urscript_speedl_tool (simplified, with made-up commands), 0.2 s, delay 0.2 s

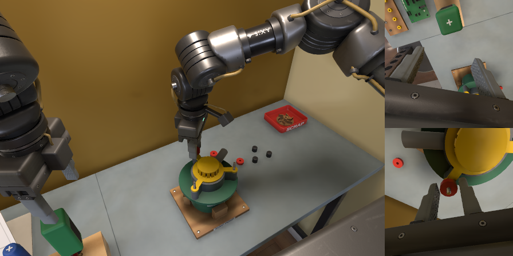R -12 473 470, 0 100 0, -27 0 -96, 31. L -233 339 241, 0 100 0, 3 0 100, 74. Camera 1432, -3 65 76, 100 4 0

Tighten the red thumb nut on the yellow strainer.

right: speedl(in_tool([-0.001, -0.002, -0.002, 0.00, 0.00, -2.18]), a=5)
right: rq_move(183)
left: speedl(in_tool([0.000, 0.000, 0.000, 0.00, 0.00, 0.00]), a=5)
left: rq_move(83)
